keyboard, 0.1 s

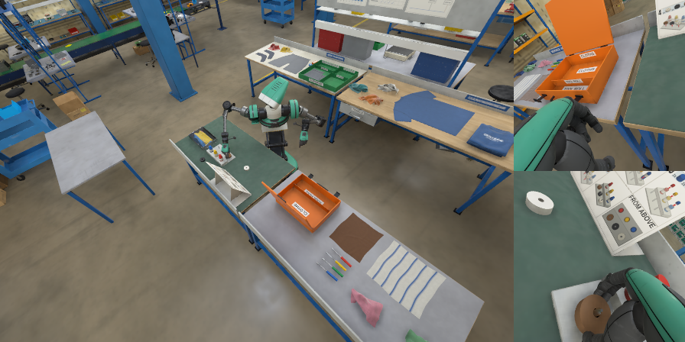R -491 1623 1550, 0 100 0, -12 0 -99, 49, tips 15 15 124, 24 80 126, 7 79 125, -10 43 56, -22 41 51. L 242 1473 1468, -19 98 -7, 13 9 99, 23, tips 15 -21 124, 15 -73 125, 6 -43 74, -10 -40 66, -21 -39 60. Base. Camera 1656, -9 78 62, 99 12 0

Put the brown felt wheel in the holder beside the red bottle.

R> f1 x15 L> x1
